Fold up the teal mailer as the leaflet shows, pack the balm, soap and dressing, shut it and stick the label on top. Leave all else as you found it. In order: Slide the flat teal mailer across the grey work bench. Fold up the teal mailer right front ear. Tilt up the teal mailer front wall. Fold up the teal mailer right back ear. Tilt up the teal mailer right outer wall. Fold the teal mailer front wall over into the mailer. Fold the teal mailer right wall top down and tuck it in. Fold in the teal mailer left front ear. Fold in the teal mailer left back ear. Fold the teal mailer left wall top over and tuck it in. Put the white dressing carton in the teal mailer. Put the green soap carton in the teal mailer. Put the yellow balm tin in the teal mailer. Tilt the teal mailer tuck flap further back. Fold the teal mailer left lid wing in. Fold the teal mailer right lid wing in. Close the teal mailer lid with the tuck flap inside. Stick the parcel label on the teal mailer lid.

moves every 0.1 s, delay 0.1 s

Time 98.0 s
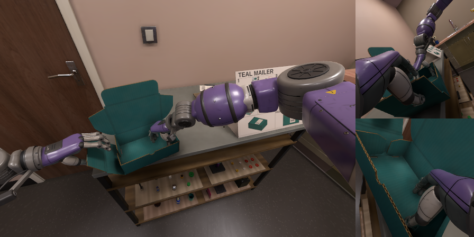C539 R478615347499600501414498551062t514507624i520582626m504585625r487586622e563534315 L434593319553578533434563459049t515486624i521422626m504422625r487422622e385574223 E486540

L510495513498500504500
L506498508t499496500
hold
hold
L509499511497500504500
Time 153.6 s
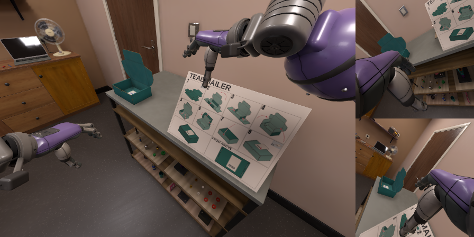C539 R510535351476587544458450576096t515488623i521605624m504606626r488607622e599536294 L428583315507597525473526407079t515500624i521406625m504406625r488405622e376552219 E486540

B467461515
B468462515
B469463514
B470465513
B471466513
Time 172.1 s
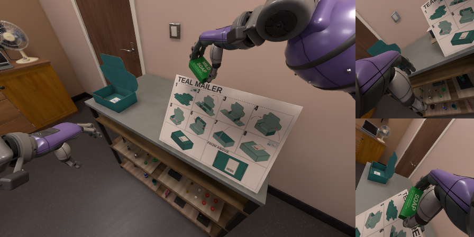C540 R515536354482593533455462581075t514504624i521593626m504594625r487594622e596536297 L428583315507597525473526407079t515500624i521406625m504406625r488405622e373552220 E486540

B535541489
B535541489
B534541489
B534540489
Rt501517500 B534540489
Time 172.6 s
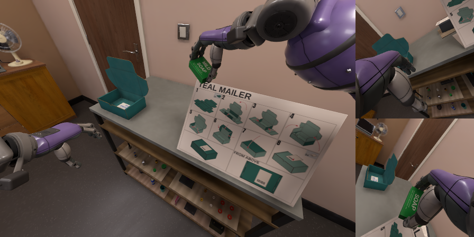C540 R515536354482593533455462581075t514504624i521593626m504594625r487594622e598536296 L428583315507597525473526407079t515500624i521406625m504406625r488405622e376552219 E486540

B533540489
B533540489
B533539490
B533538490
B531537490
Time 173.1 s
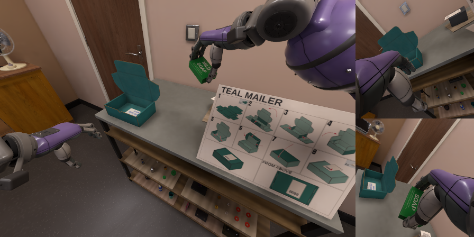C540 R515536354482593533455462581075t515503624i521593626m504594625r487594622e596536297 L428583315507597525473526407079t515500624i521406625m504406625r488405622e374552221 E486540

B530536490
B529535491
B528534491
B527532492
B525530492
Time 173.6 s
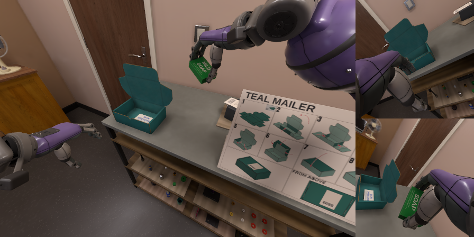C540 R515536354482593533455462581075t515503624i521593626m504594625r487594622e596536296 L428583315507597525473526407079t515500624i521406625m504406625r488405622e374552220 E486540

B524528492
B523527492
B521526493
B519524494
B518522495
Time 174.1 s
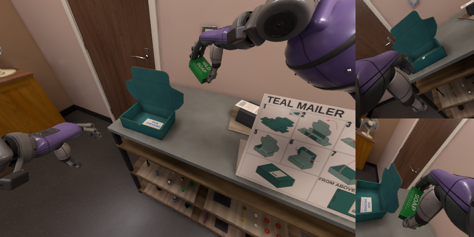C540 R515536354482593533455463581075t515503624i521593626m504594625r487594622e597536296 L428583315507597525473526407079t515500624i521406625m504406625r488405622e374552220 E486540

B517519495
B515517495
B513515496
B511513497
B509511497
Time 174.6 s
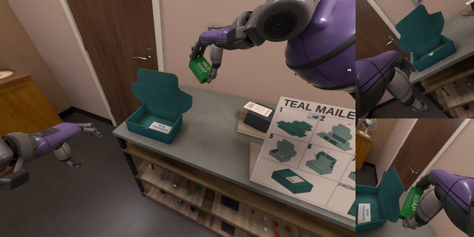C540 R515536354482593533455463581075t515503624i521593626m504594625r487594622e598536296 L428583315507597525473526407079t515500624i521406625m504406625r488405622e376552219 E486540

B507509497
B505507498
B503504499
hold
hold
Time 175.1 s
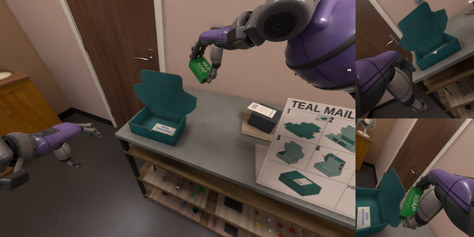C540 R515536354482593533455463581075t515503624i521593626m504594625r487594622e598536296 L428583315507597525473526407079t515500624i521406625m504406625r488405622e376552219 E486540

R489512495497506501500
R476525491494511502500
R468534489493515503500
R466536487493516503500
R466537486492516503500
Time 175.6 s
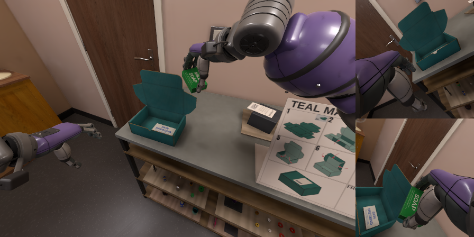C540 R505547350484595528471468590075t515503624i521593626m504594625r487594622e587540304 L428583315507597525473526407079t515500624i521406625m504406625r488405622e376552219 E486540

R467536487492517503500
R468536491492517503500e458515517
R469537496492517504500e459515513
R474536507492516504500
R480535518492516503500
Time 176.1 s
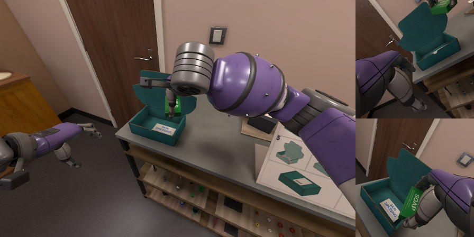C540 R488567345485597519502481598075t515503624i521593626m504594625r487594622e566549312 L428583315507597525473526407079t515500624i521406625m504406625r488405622e376552219 E486540

R484535529492517503500
R486535535492516503500
R488536535493515503500
R491538533494513503500e477510500
R495541525496509502500e485512498
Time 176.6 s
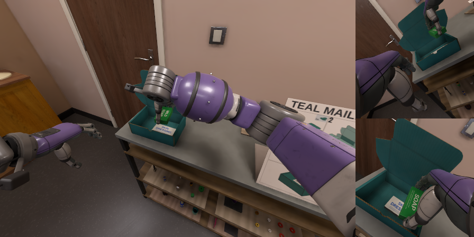C540 R480586361484598508531497595075t515503624i521593626m504594625r487594622e550557313 L428583315507597525473526407079t515500624i521406625m504406625r488405622e376552219 E486540

R499541516499505501500e493514496
R501537509500502501500
R502531505
R501526503
R500519501t502518499
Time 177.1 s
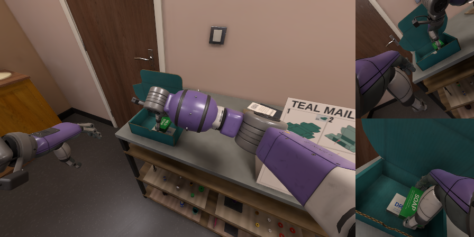C540 R480604367483598507537500593075t515503624i521593626m504594625r487594622e548562311 L428583315507597525473526407079t515500624i521406625m504406625r488405622e376552219 E486540

R500510500
hold
hold
R501499501t500513500i500492501m500497500
Rt500504500i500497500m500499500r500499500
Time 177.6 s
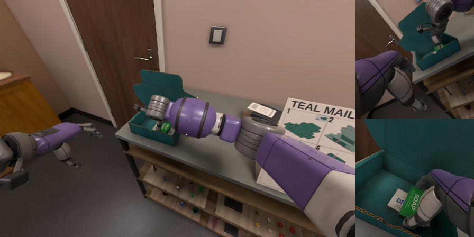C540 R480609367483598507537500593075t516504624i521594626m504594625r487594622e548565310 L428583315507597525473526407079t515500624i521406625m504406625r488405622e376552219 E486540

Rt500499500i500501500m500501500r500501500
R500499501t500499500i500501500m500501500r500502500
Rt500499500i500502500m500502500r500503500
Rt500498500i500502500m500503500r500503500
R500499500t500493500i500505500m500506500r500506500
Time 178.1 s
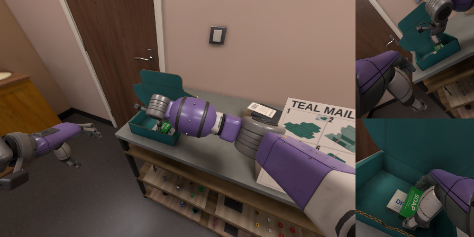C540 R480609368483598507537500593080t516501624i521596625m504596625r487597622e548565310 L428583315507597525473526407079t515500624i521406625m504406625r488405622e376552219 E486540

Rt500490500i500507500m500507500r500507500
Rm500504500r500505500
Ri500501500m500501500r500501500
R500493500t499500500
R500479499
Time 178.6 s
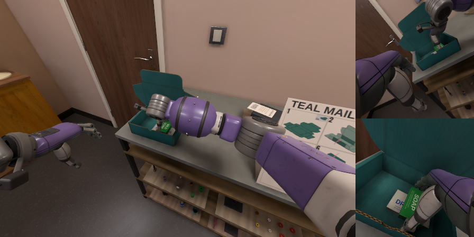C540 R480608368483598507537500593096t516491624i521602625m504602625r487603622e548564310 L428583315507597525473526407079t515500624i521406625m504406625r488405622e376552219 E486540

R501464498t499507500i500495500m500495500r500496500e502483506
R502455497i500495500e503478508
R504451493500499500500t500506500i500495500m500495500r500496500e505478507
R507452488501498500500t500502500i500500499m500499500r500495500e509481506
R512453487503495499500t500507501i500497500m500497500e516481504
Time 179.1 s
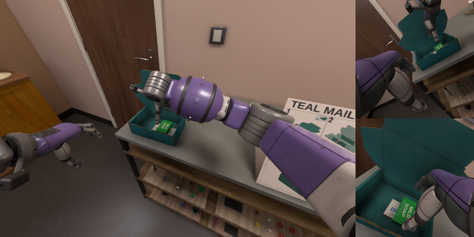C540 R482585365482598508536499593083t515499624i521596625m504597625r487598622e551554313 L428583315507597525473526407079t515500624i521406625m504406625r488405622e376552219 E486540

R517458487506491498500t500501500i500498500
R519463489509487497500
R519468490510485497500
R518471491510484497500t500498500
R518471491510484497500
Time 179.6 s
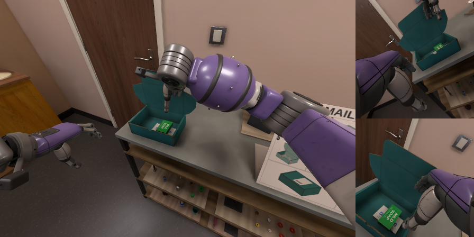C540 R491565359484597520513482598080t515500624i521594625m504595625r487595622e566548312 L428583315507597525473526407079t515500624i521406625m504406625r488405622e376552219 E486540

R518472492510485497500e532487491
R519472492510485497500
R519472492510485497500
R518472492510485497500
R519471492510484497500
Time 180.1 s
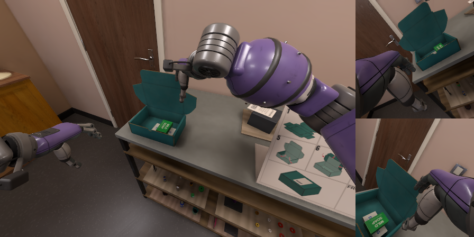C540 R501550355482593533484464592081t515499624i521594625m504595625r487595622e584542306 L428583315507597525473526407079t515500624i521406625m504406625r488405622e376552219 E486540

R519472492510484497500
R519472492510485497500
R519472492510485497500
R515478493508488498500
R508489497
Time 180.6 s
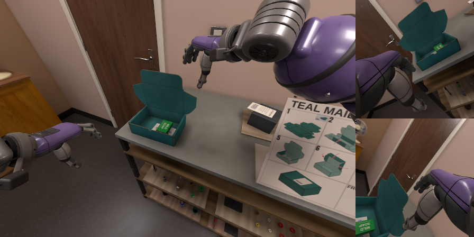C540 R510536352477587543460451578081t515499624i521594625m504595625r487595622e596538297 L428583315507597525473526407079t515500624i521406625m504406625r488405622e376552219 E486540

R501498500
hold
hold
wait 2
R500500500 B499499500
B498497500
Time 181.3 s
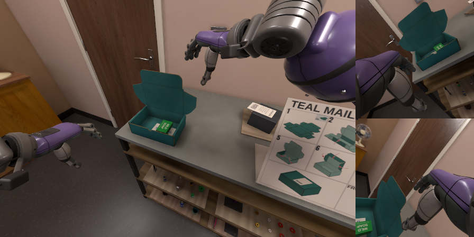C540 R511535351476586544458450576081t515499624i521594625m504595625r487595622e599537294 L428583315507597525473526407079t515500624i521406625m504406625r488405622e376552219 E486540

B496495500
B495492500
B493489500
B491487500
B489485500
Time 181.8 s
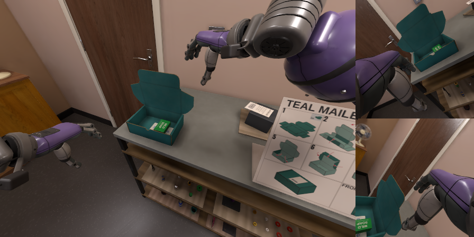C540 R511535351476587544458450576081t515499624i521594625m504595625r487595622e599537294 L428583315507597525473526407079t515500624i521406625m504406625r488405622e376552219 E486540

B488483500
B487480500
B485478500
B484476500
B483475501
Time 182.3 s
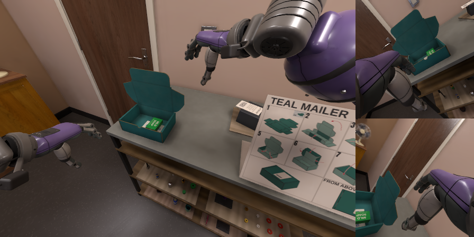C540 R511535351476587544458450576081t515499624i521594625m504595625r487595622e601537294 L428583315507597525473526407079t515500624i521406625m504406625r488405622e377552218 E486540

B482473501
B480471500
B479470500
B477467500
B477466500
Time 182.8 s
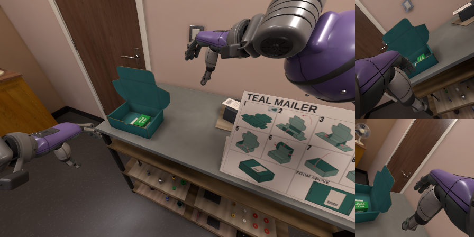C540 R511535351476587544458450576081t515499624i521594625m504595625r487595622e601537294 L428583315507597525473526407079t515500624i521406625m504406625r488405622e378552218 E486540

B477465500
B475464501
B475463501
B474462500
B473461500
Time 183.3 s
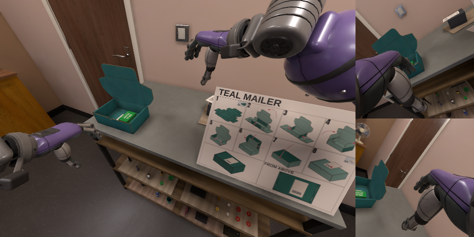C540 R511535351476587544458450576081t515499624i521594625m504595625r487595622e602537294 L428583315507597525473526407079t515500624i521406625m504406625r488405622e378552218 E486540

B473460500
B472459500
B472459500
B471459501
B471458501
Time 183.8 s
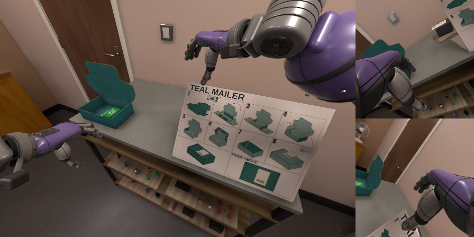C540 R511535351476586544458450576081t515499624i521594625m504595625r487595622e601537294 L428583315507597525473526407079t515500624i521406625m504406625r488405622e378552218 E486540

B471458500
B472458500
B473459500
B473460500
B472460500
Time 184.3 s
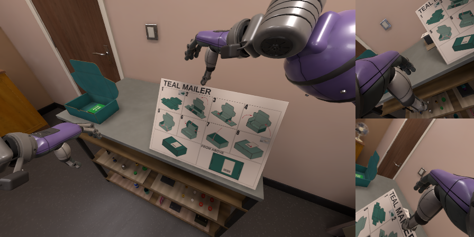C540 R511535351476586544458450576081t515499624i521594625m504595625r487595622e599537295 L428583315507597525473526407079t515500624i521406625m504406625r488405622e375552219 E486540

B473461501
B474462501
B475463500
B475463500
B476465500
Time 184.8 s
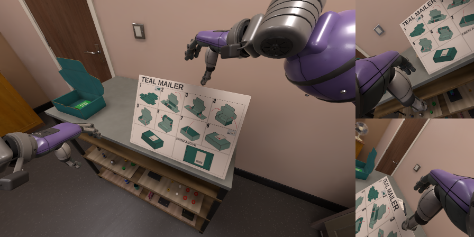C540 R511535351476587544458450576081t515499624i521594625m504595625r487595622e599537294 L428583315507597525473526407079t515500624i521406625m504406625r488405622e376552219 E486540

B477466500
B478468500
B479469501
B480471501
B481473500
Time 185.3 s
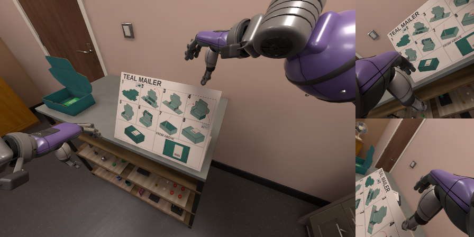C540 R511535351476586544458450576081t515499624i521594625m504595625r487595622e601537294 L428583315507597525473526407079t515500624i521406625m504406625r488405622e377552218 E486540

B482475500
B484477500
B485478500
B487480500
B489483500
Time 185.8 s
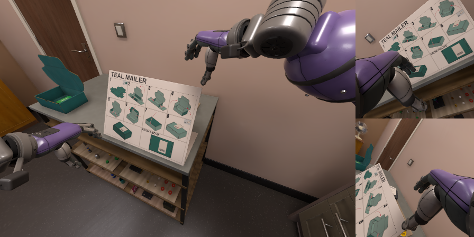C540 R511535351476587544458450576081t515499624i521594625m504595625r487595622e600537294 L428583315507597525473526407079t515500624i521406625m504406625r488405622e377552219 E486540

B490485500
B491487500
B493489500
B494492500
B496495500
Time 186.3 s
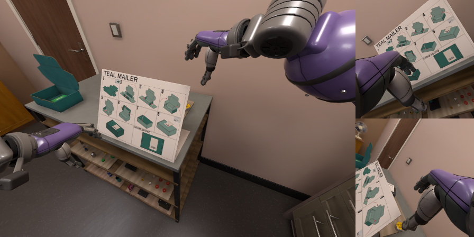C539 R511535351476586544458450576081t515499624i521594625m504595625r487595622e599537294 L428583315507597525473526407079t515500624i521406625m504406625r488405622e376552219 E486540

B498497500
B500498501
B504494504
B511488508
B517480511
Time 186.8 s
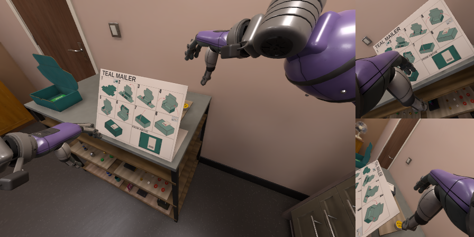C539 R511534351476586544458450576081t515499624i521594625m504595625r487595622e600537296 L428583315507596525473526407079t515500624i521406625m504406625r488405622e377552220 E486540

B522474515
B525470518
B527468520
B528467520
B528468519
